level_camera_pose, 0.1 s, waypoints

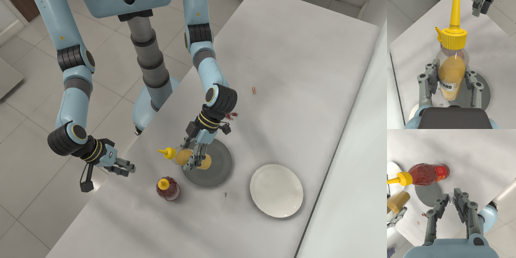R -233 681 154, 39 91 -13, -91 40 6, 13. L -47 648 177, -45 72 -52, -44 33 84, 52. Camera 1612, -3 92 40, 100 3 0
R442670288539591487409540506013 L488662294455572448456533584052

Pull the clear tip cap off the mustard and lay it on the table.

R432686288522596485404524515000 L488662294456573448456533583042
